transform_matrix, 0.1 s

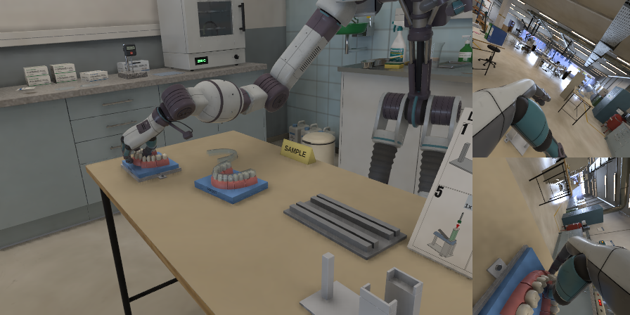R 743 -633 53, -19 -61 -77, 95 -32 2, 11, tips 22 34 153, 24 77 155, 9 54 84. L 715 221 463, 43 -81 -40, -89 -45 -5, 119, tips 21 13 152, 30 -130 154, 6 -130 154. Camera 1411 376 449, -71 -61 -34, -64 77 -6
right matrix: 0.260 0.946 -0.195 0.743 0.725 -0.325 -0.607 -0.633 -0.637 0.017 -0.770 0.053; gripper: 0.011; thumb: 0.022 0.034 0.153; index: 0.024 0.077 0.155; middle: 0.009 0.054 0.084
left matrix: 0.142 -0.890 0.434 0.715 -0.372 -0.454 -0.810 0.221 0.917 -0.047 -0.395 0.463; gripper: 0.119; thumb: 0.021 0.013 0.152; index: 0.030 -0.130 0.154; middle: 0.006 -0.130 0.154

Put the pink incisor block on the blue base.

right matrix: 0.260 0.946 -0.195 0.743 0.725 -0.325 -0.607 -0.633 -0.637 0.016 -0.770 0.045; gripper: 0.000; thumb: 0.023 0.037 0.152; index: 0.024 0.074 0.154
left matrix: 0.140 -0.890 0.434 0.715 -0.371 -0.454 -0.810 0.221 0.918 -0.048 -0.394 0.463
